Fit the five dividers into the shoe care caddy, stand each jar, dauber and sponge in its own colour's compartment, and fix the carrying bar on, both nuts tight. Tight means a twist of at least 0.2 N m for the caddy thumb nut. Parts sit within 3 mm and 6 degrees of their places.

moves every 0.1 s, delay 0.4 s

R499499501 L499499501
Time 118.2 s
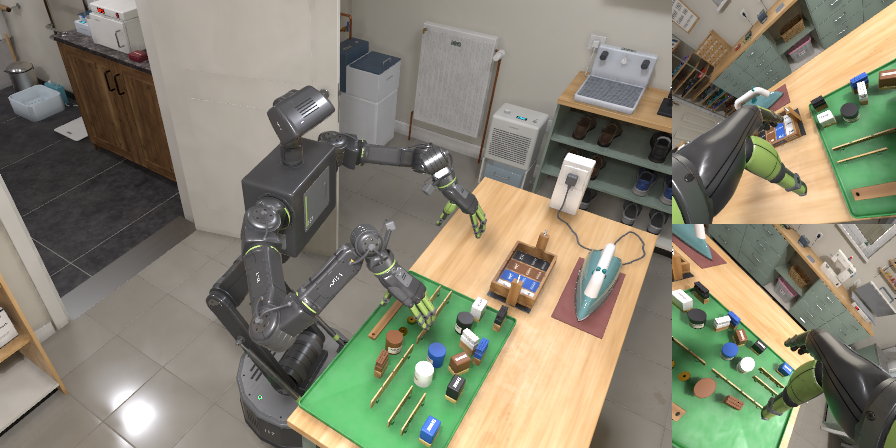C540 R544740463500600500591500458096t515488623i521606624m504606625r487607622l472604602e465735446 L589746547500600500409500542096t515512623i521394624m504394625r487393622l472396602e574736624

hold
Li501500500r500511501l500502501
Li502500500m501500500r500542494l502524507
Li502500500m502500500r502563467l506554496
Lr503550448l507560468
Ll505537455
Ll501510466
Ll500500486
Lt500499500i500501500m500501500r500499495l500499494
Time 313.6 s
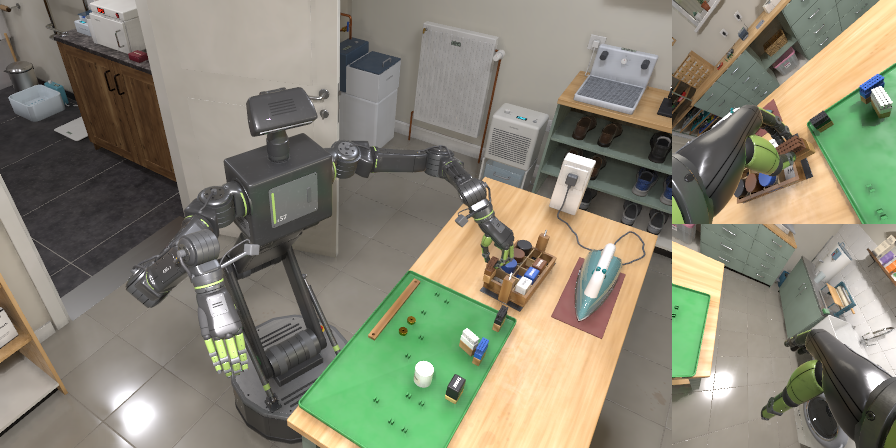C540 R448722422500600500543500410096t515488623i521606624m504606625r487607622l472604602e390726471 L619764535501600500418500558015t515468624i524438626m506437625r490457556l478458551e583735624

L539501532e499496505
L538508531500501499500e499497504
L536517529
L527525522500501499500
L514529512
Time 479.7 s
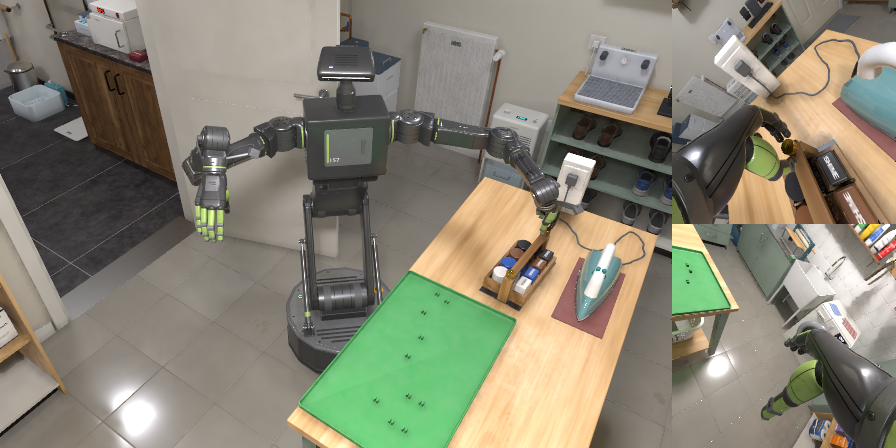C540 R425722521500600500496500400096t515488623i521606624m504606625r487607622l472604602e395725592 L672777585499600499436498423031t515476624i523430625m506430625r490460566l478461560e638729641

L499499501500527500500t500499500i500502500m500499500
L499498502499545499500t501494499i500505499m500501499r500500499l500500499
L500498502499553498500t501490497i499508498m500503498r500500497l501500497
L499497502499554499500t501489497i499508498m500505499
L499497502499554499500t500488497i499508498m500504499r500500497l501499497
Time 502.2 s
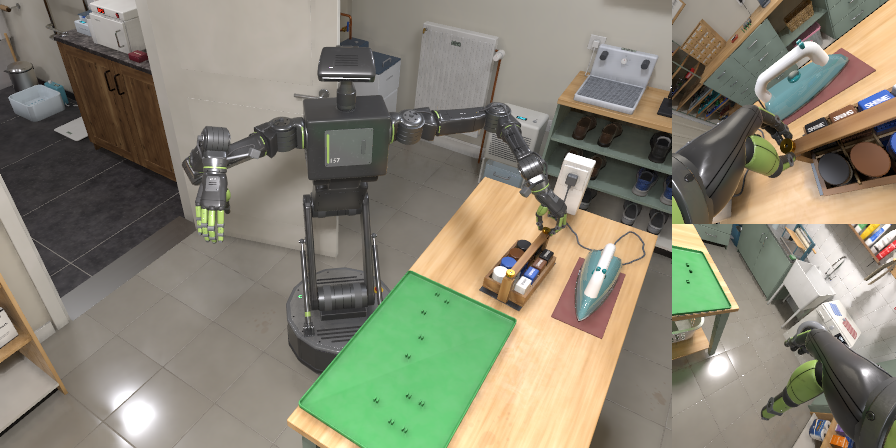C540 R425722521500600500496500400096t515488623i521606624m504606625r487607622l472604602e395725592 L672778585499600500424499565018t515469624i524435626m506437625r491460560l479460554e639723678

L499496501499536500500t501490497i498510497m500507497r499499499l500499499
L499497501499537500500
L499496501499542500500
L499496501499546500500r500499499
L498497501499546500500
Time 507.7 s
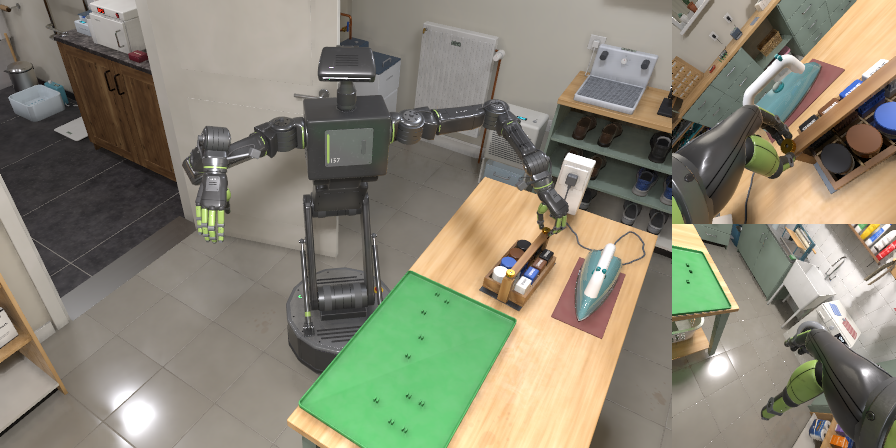C540 R425722521500600500496500400096t515488623i521606624m504606625r487607622l472604602e395725592 L672778585499600500443500582018t515469623i524435626m507437625r491460559l479460553e639722680

L499498501499540500500
L499497501499545500500
L498498501499547499500t500490497r500498499
L498498501499546499500e501506445
L499498501500542499500
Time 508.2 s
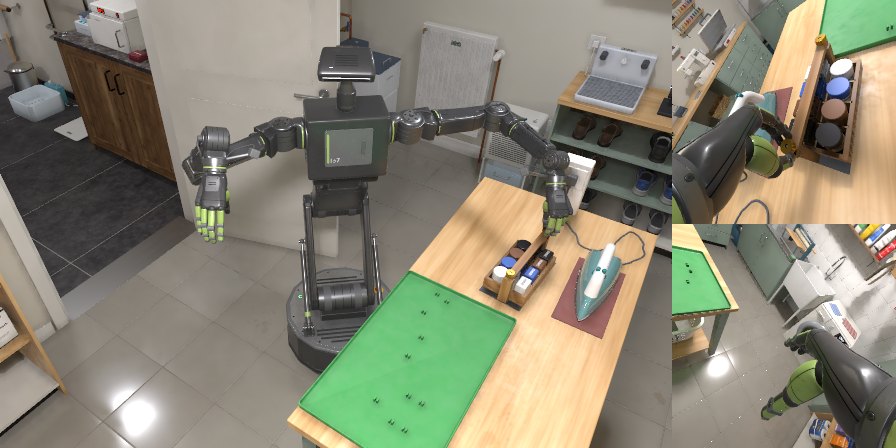C540 R425722521500600500496500400096t515488623i521606624m504606625r487607622l472604602e395725592 L672778585499600499509501600018t515469624i524435626m506437625r490459557l478459551e640725673

L498499502500530499500
L498499502500517500500t500492498i499507498m500505498
L498499502501509500500t500497499i500502499m500501499
L499499502501502499500t500501500i500498500m500498500
L499498502501493500500t501502500i500496500m500496500
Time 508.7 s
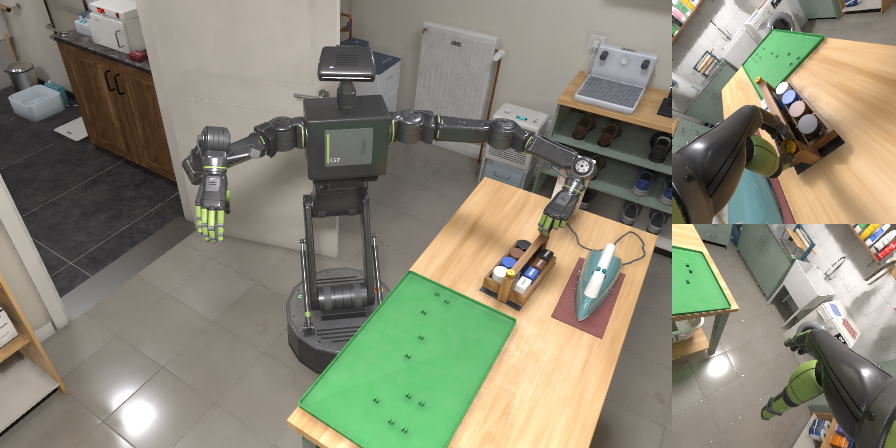C540 R425722521500600500496500400096t515488623i521606624m504606625r487607622l472604602e395724592 L672778585499600498576502565018t514469624i524436626m506438625r490457556l478458551e640727650

L499498502500483500500t501504500i500494500m500495500
L499498502500469500500i500496500
L499497502500458500500m500496500r500501502l500501501
L498497501500454501500r500504504l500502505
L498497501500455501500t500501501m501499500r500501505l500501504
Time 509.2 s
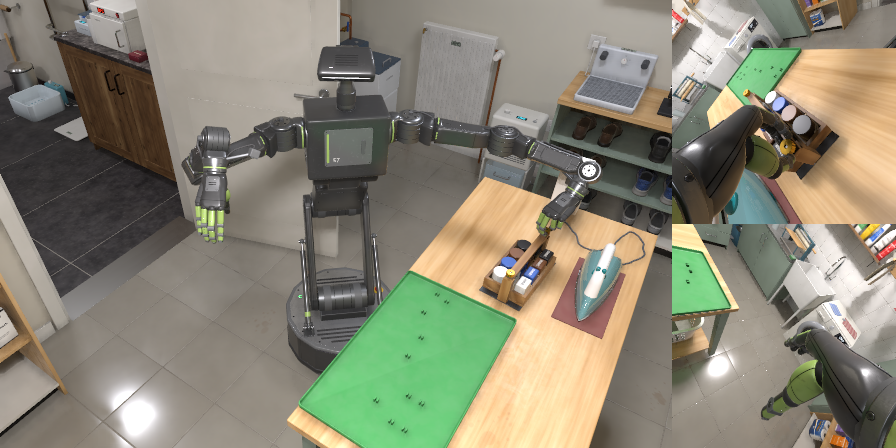C540 R425722521500600500496500400096t515488623i521606624m504606625r487607622l472604602e395724592 L672778585499600499583502555022t514471624i524434625m506435625r490457556l478458551e639728644

L498498500500456501500r500501503l501502504e496495537
L498498500499459501500r500499504l501501504
L498498500499462500500t501501500l501501504
L499497501500464500500r500499503e498496513
L498498501500464501500r500500502
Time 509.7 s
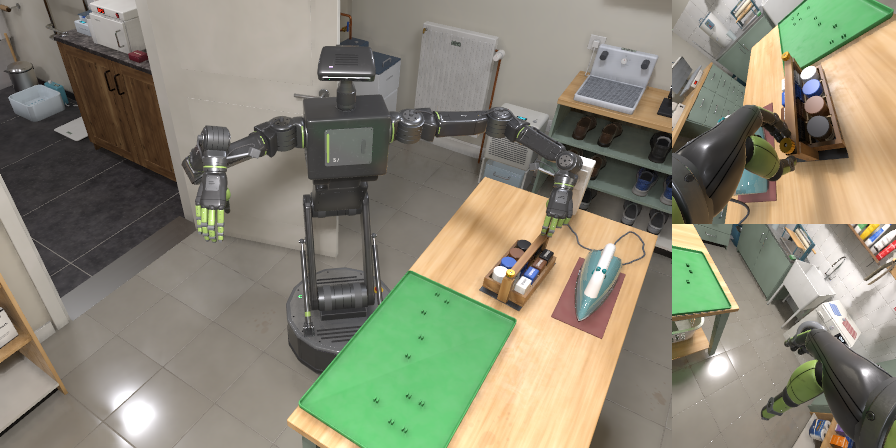C540 R425722521500600500496500400096t515488623i521606624m504606625r487607622l472604602e395725592 L672778586499600501517500599030t514475624i524430625m506430625r490459560l478460555e640724674

L499498500500463501500
L499500500500462501500r500501501
L499499500500458500500r500501501
L499499500500453501500
L499499500500449501500
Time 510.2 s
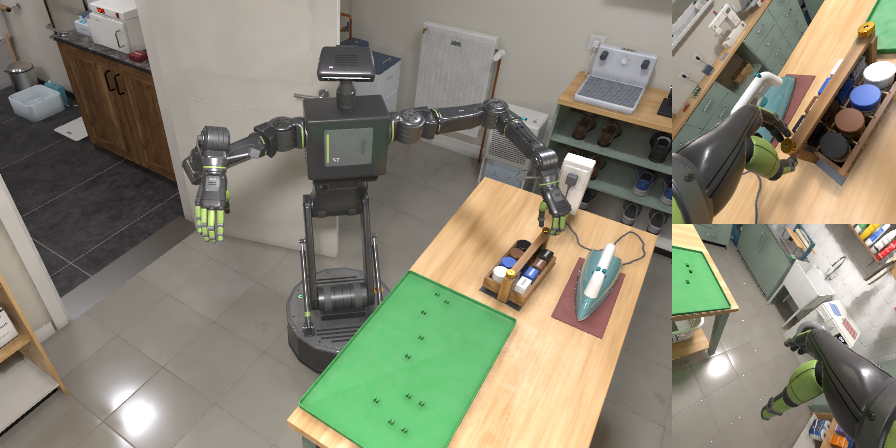C540 R425722521500600500496500400096t515488623i521606624m504606625r487607622l472604602e395724592 L671778585499600499454500589031t515476624i524430625m506430625r490459564l479461559e639723680

L499499500501447501500
L499499500502445502500
L499500500502445502500e498509448
Re501502499 L499500501502445502500
L499499501502448501500e491506452
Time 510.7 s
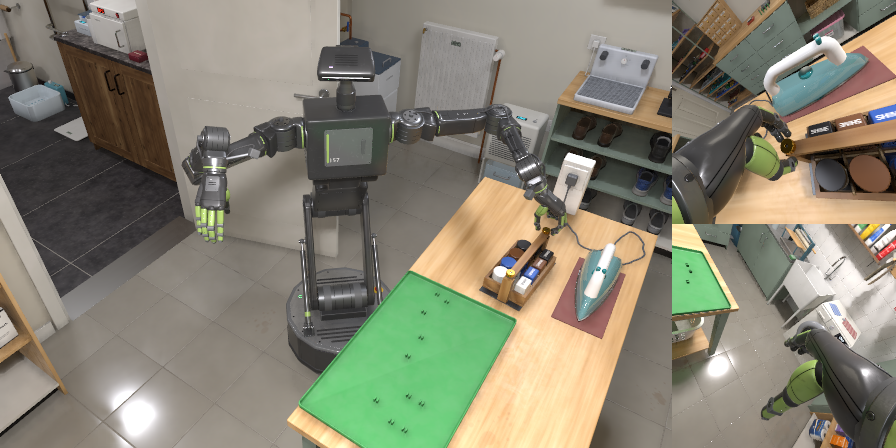C540 R425722521500600500496500400096t515488623i521606624m504606625r487607622l472604602e395724592 L671778585499600498401499516031t515476624i524430625m507430625r490460566l479461559e641726665

L497500501502466501500
hold
L498500502500498501500
L499499502
L500499502500500500500t500495500i500505500m500505500
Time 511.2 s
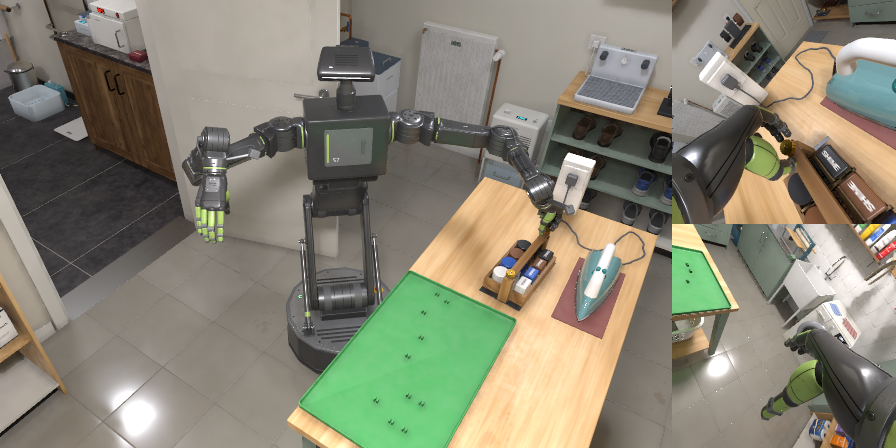C540 R425722521500600501496501400096t515488623i521606624m504606625r487607622l472604602e395725592 L672778585499600498428498431031t515476624i524430625m507430625r490460566l479461559e639730643

hold
Lt500495500i500505500m500505500
L499499500500502500500t500496500i500505500m500505500
L499499501500507500500t500499500i500501500m500501500
L500498501499525499500t500496499i499503499m500501499r500500499l500499499
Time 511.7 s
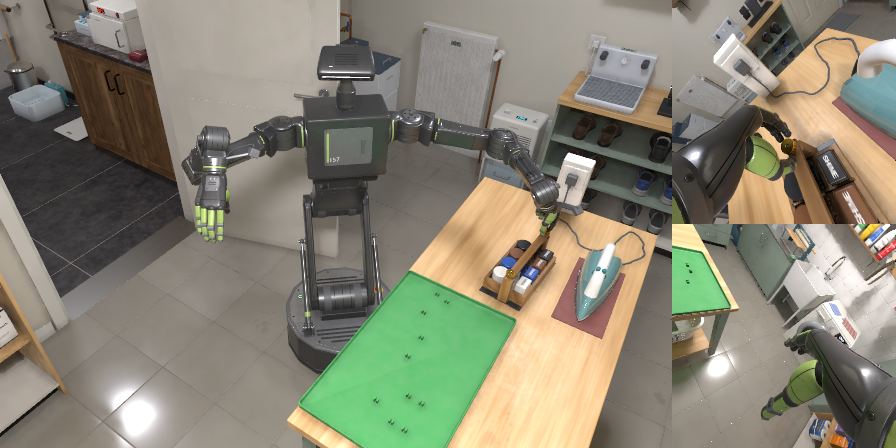C540 R425722521500600500496500400096t515488623i521606624m504606625r487607622l472604602e395725592 L671778585499600499436498423026t515474624i524433625m507433625r490460566l479461559e638730641

L500498501499544499500t500494498m500501499r500500497l500500498
L499498502499552499500i499504499m500503499l500500497
L499498502499554499500r500500497l501500497
L499497502499555499500i500505499m500503499r500500497
L499497501499554499500t499494499l500499498e498491545
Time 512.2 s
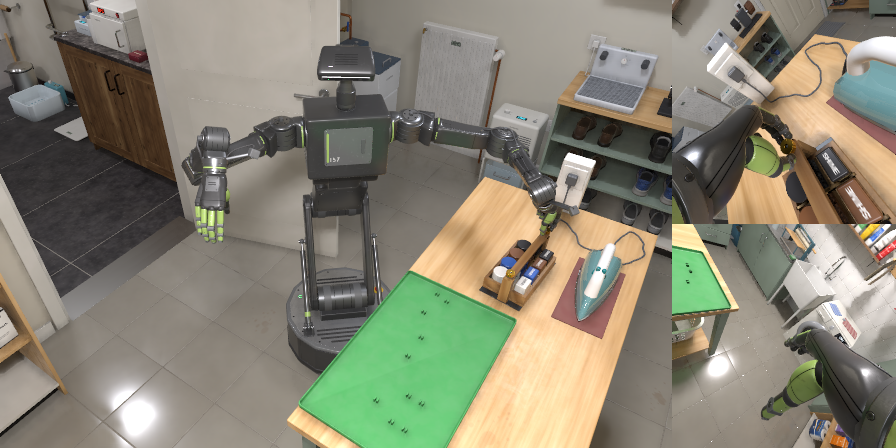C540 R425722520500600500496500400096t515488623i521606624m504606625r487607622l472604602e395725592 L672778585499600499423498436021t515472625i524435626m506436625r490460566l479461559e639730645

L499497501498551499500t499494499i499506499m500503499r500499497
L499497501498547499500l500499498
L499497501499544499500i499506498e496497520
L499497501499539500500i499507498r499499498
L499497501499537500500
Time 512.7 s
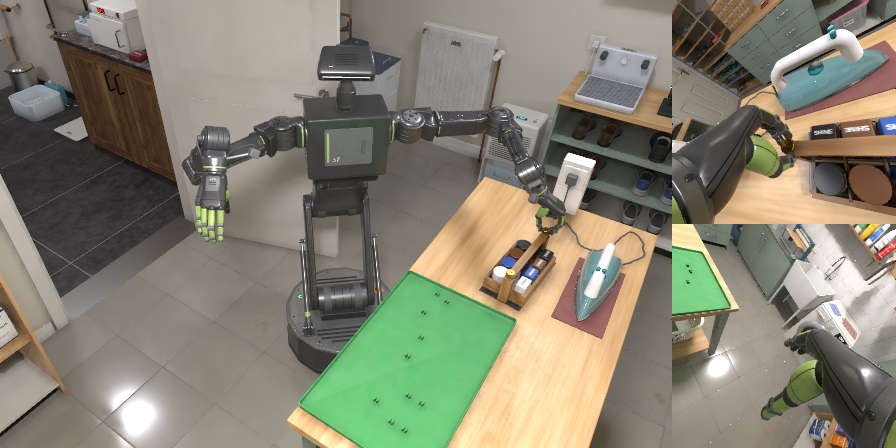C540 R425722521500600500496500400096t515488623i521606624m504606625r487607622l472604602e395725592 L672778585499600500405499532019t516470624i524435626m507437625r490460561l479461555e640724671

L499497501499536500500
L499498501498536500500
L499498501498536500500
L499497501499539500500
L499498501499544500500
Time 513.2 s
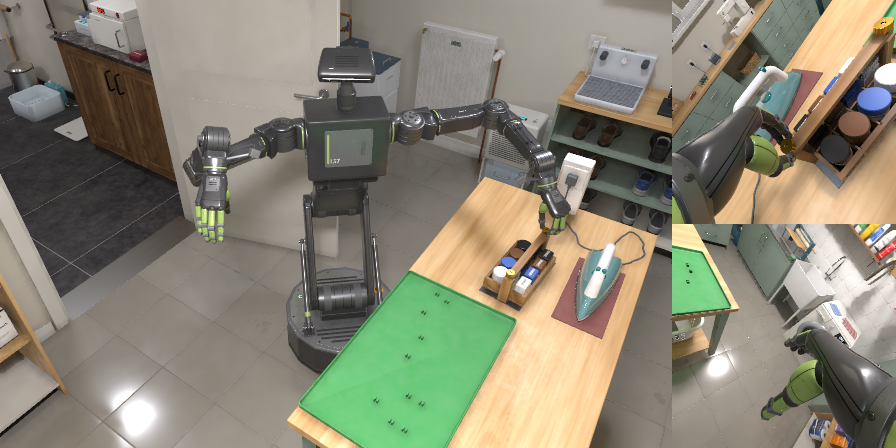C540 R425722521500600500496500400096t515488623i521606624m504606625r487607622l472604602e395725591 L672778585499600500458499591019t515469624i524435626m506436625r490458558l479460553e639723680

L499498501499546500500e504506455
L499498501499546499500
L499499501499544499500e497503441
L498499501500534499500
L498498501500522499500t501496499i499505499l500499499
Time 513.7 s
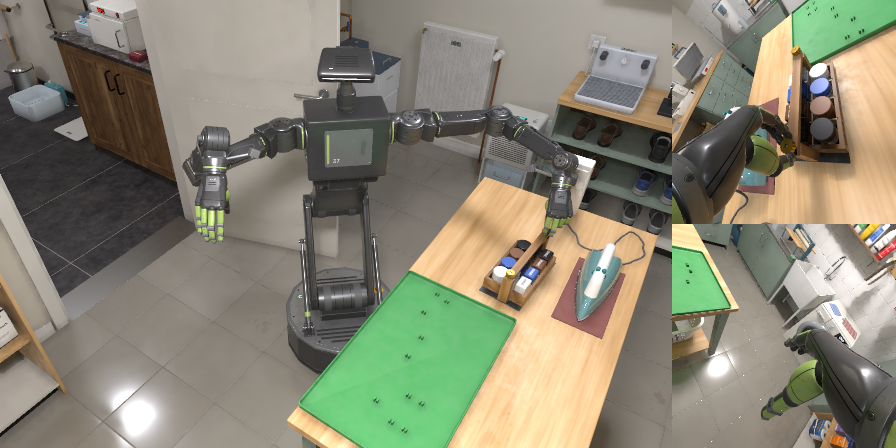C540 R425722521500600500496500400096t515488623i521606624m504606625r487607622l472604602e395725591 L672778585499600499530501595019t515469624i524435626m506436625r490458558l479460553e641726670

L498499502500511500500t500498499i500502499m500501499
Lt500499500i500499500m500499500l500500501
L499499502501495500500t500502500i500496500m500497500l500501501
L499498502501487500500t500504500i500495500m500495500
L499498502500475500500t500505500i500495500m500494500r500500502l501501502
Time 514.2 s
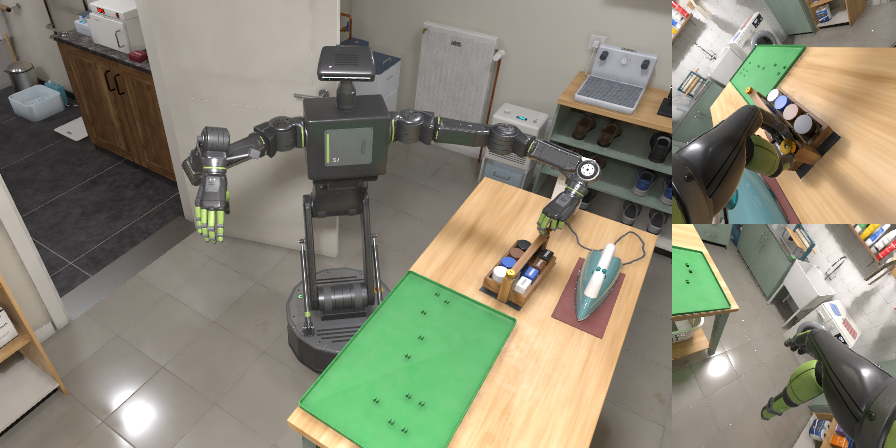C540 R425722520500600500496500400096t515488623i521606624m504606625r487607622l472604602e395725592 L672778585499600498584502554019t515470624i524436626m506437625r490458558l478459553e639727644

L499498501500463500500m500496500l501501504
L499497502500457500500i500499500r500501506
L498497501500456501500l500501504
L498497500500457501500m500501500r500501504l501501502e497495539
L498498500500458501500l500500502
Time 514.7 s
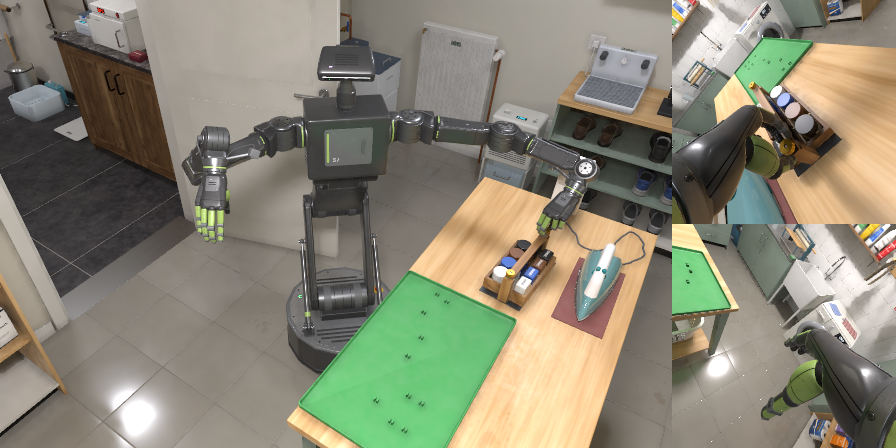C540 R425722521500600500496500400096t515488623i521606624m504606625r487607622l472604602e395725592 L672778585499600499573501568028t515474624i524431626m506431625r490458558l478460553e641727652

L498498500499469500500r500500502
L498497500499486500500
L499498501r500500501
Ll501500500
hold
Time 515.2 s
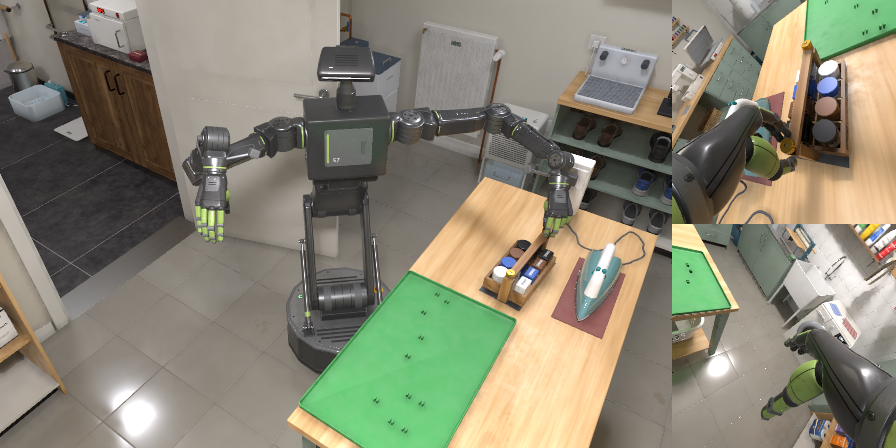C540 R425722521500600500496500400096t515488623i521606624m504606625r487607622l472604602e395725591 L672778585499600500495500600031t515476624i524430626m506430625r490460565l478461559e639723677

L500499501
hold
L499500501500499500500t500495500i500506500m500505500
hold
Lt500495500i499506500m500505500
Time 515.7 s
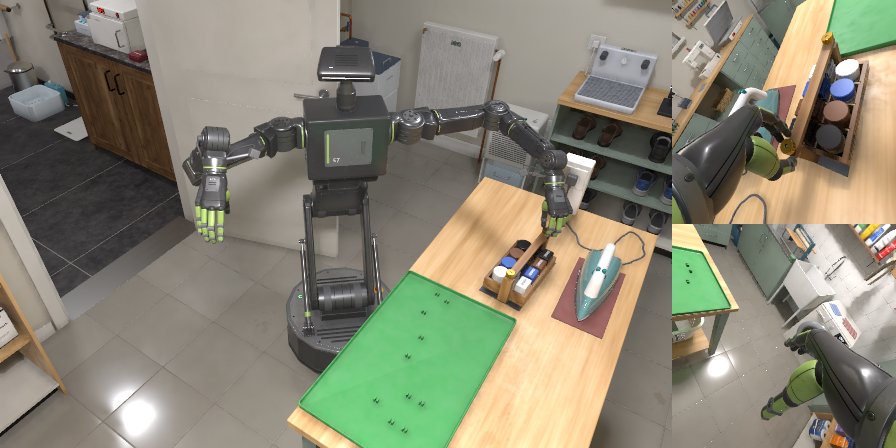C540 R425722521500600500496500400096t515488623i521606624m504606625r487607622l472604602e395725591 L672778585499600499489501599031t515476624i524430626m506431625r490460566l479461559e639723678

L499498501t500496500i499501500m500501500
L499498501500502500500t500496500m500499500
L499498501499505500500t501495499i500505499m500504499
L500499501499514499500t502482494i499513496m499511496r500500498l500500498
L500499501500528499500t503470486i497520493m499517492r500500497
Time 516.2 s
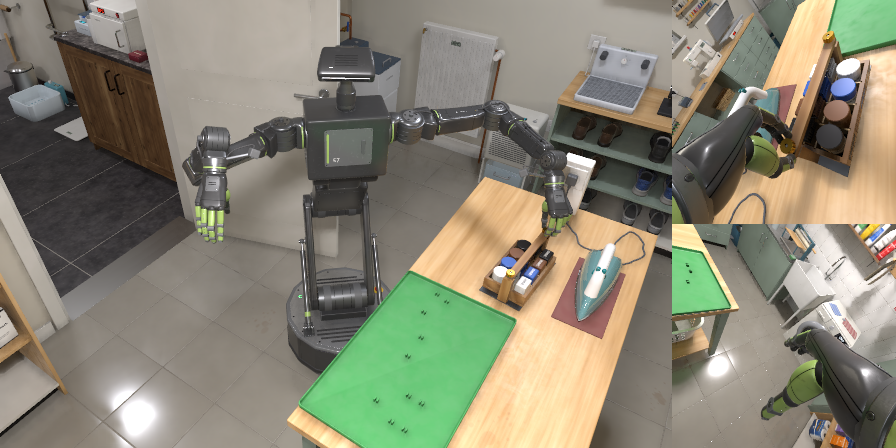C540 R425722521500600500496500400096t515488623i521606624m504606625r487607622l472604602e395725591 L672778585499600499488501599021t515471624i524435626m506435626r490460566l479461559e639723678

L499499501500538499500t503470487r500500497l501500497
L499499500499544499500t502472488m500515494r500500497
L499499500499541499500r500500497l501499497
L498499501499523500500t501473489i498518494m500513495r500500497
L498499502500507500500t499475490i498517494m500512495r500499497l500500498
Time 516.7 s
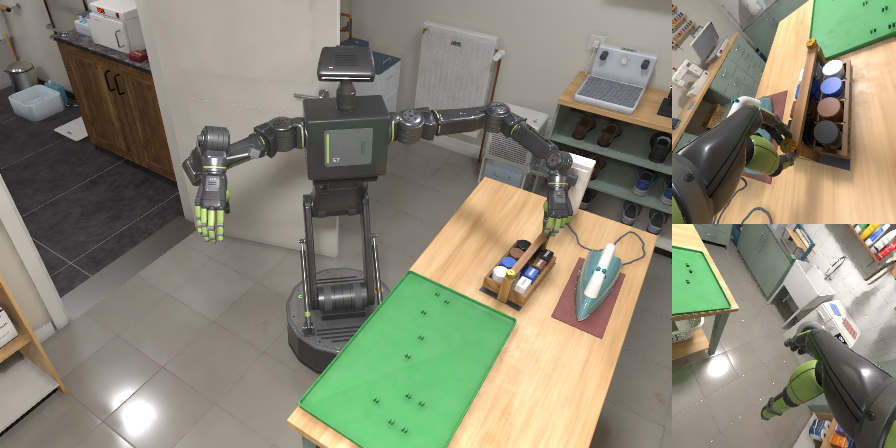C540 R425722521500600500496500400096t515488623i521606624m504606625r487607622l472604602e395725591 L672778585499600499519501598016t516467624i524435626m505437625r490460563l479461558e640725670

Lt498477491i498516495m500510496r500499497l500500498
Lt498479492i498515495m500509496l500499498
L498499502501505499500t498480493i498514496m500509496r500499498l500499498
L499500501501519499500t498481493i498513496m500508496
L499500501500531499500t498482493i498512496r500499499l500499499
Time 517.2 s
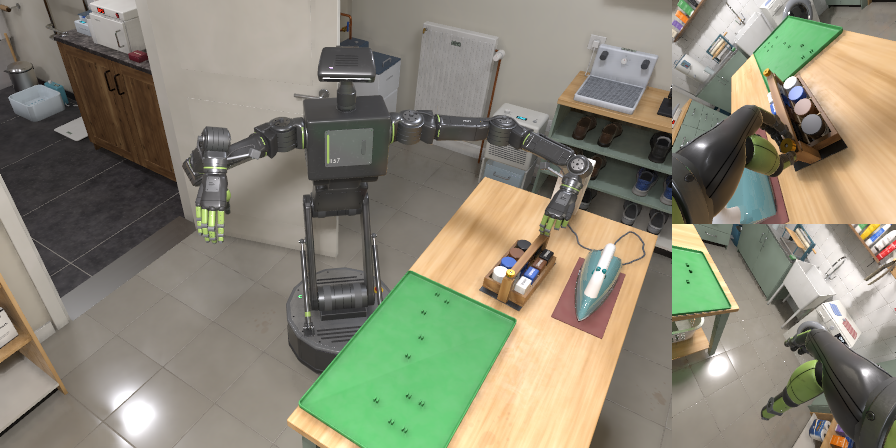C540 R425722520500600500496500400096t515488623i521606624m504606625r487607622l472604602e395725591 L672778585498600498560503580016t517468624i524436626m506438625r490459560l479460554e641727659

L498500501500528499500t498482494m501508497
L498500502500515500500t498480493i498514496m501508497r499499499
Lt500477492i497515495
hold
L498500504501500499500
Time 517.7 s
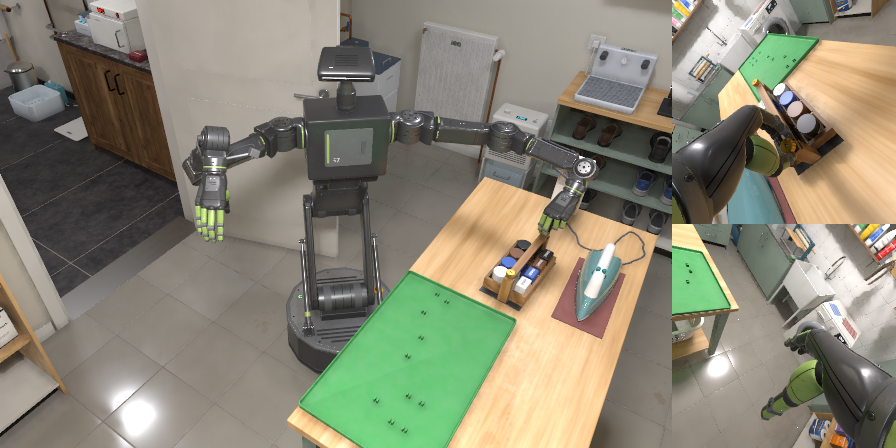C540 R425722521500600500496500400096t515488623i521606624m504606625r487607622l472604602e395725592 L672778584499600498582502558016t515469624i524436626m505439624r490458557l478459551e639729643

L498500504t500478492
hold
Lt501479493i499514496
Lt500488497i499508498m500503499
Lt500499500i500501500m500501500
